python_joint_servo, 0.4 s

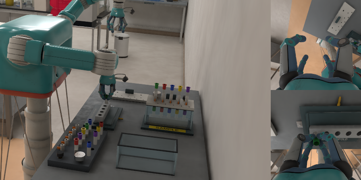R joints 87 12 -83 94 -96 81 58, 334 61 901, 0 0 -100, -75 -66 0, 10, tips 0 -10 123, 12 0 123, 0 13 123, -12 0 123. L joints 67 106 -40 115 -62 105 12, 317 440 1168, -1 0 -100, 92 -39 -1, 71, tips 0 42 123, 42 0 123, 0 -42 123, -42 0 123. Torso joints 463. Base. Camera 551 -1518 1555, -5 93 -36, 99 8 8
right.servo_j([1.522, 0.203, -1.446, 1.642, -1.679, 1.412, 1.010])
right.gripper.move(0.010)
right.move_thumb(0.000, -0.010, 0.123)
right.move_index(0.012, 0.000, 0.123)
right.move_middle(0.000, 0.013, 0.123)
right.move_ring(-0.012, 0.000, 0.123)
left.servo_j([1.177, 1.851, -0.692, 2.013, -1.091, 1.841, 0.204])
left.gripper.move(0.071)
left.move_thumb(0.000, 0.042, 0.123)
left.move_index(0.042, 0.000, 0.123)
left.move_middle(0.000, -0.042, 0.123)
left.move_ring(-0.042, 0.000, 0.123)
torso.move(0.463)
base.move(0.000, 0.000, 0.000)

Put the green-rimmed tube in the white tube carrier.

right.servo_j([1.521, 0.204, -1.446, 1.644, -1.679, 1.411, 1.002])
right.gripper.move(0.015)
right.move_thumb(0.000, -0.014, 0.123)
right.move_index(0.015, 0.000, 0.123)
right.move_middle(0.000, 0.017, 0.123)
right.move_ring(-0.015, 0.000, 0.123)
left.move_thumb(0.000, 0.043, 0.123)
